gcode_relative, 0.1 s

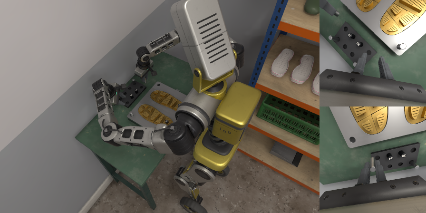R 500 -136 96, 13 0 -99, 4 100 0, 15. L 522 45 87, -13 -38 -92, -47 84 -28, 33. Base. Camera -154 539 1169, 36 -43 -83, -83 -55 -8

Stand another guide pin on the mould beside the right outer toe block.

T1 G91 G1 X-14.2 Y-10.2 Z-0.9 A0.0 B0.0 C0.0 S9.8
T2 G91 G1 X14.8 Y-7.5 Z0.4 A5.3 B-5.2 C-5.8 S33.2
